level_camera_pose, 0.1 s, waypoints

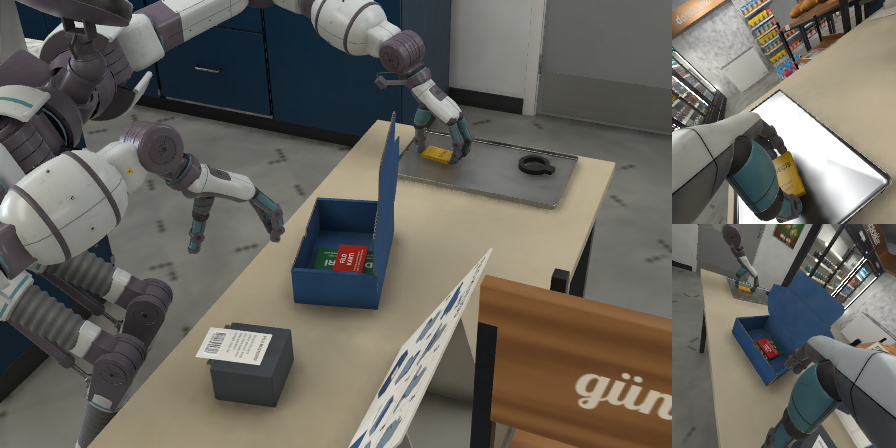R -224 901 1270, 0 100 0, 95 0 31, 119, tips 21 -14 152, 30 130 153, 6 130 155. L 201 1057 1817, -1 100 -2, -84 1 55, 70, tips 22 -12 153, 30 -102 155, 6 -103 154. Base. Camera 1084, -3 57 82, 100 4 0
R444725568500600500595500531119t500500500i500500500m500500500 L550764704499600498416501555070t500500500i500500500m500500500 B500500500

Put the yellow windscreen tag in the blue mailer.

R444725567500600500595500531119t501500500i500499500 L548750702500600498416501555056t501488499i500507499m500505499 B500499500
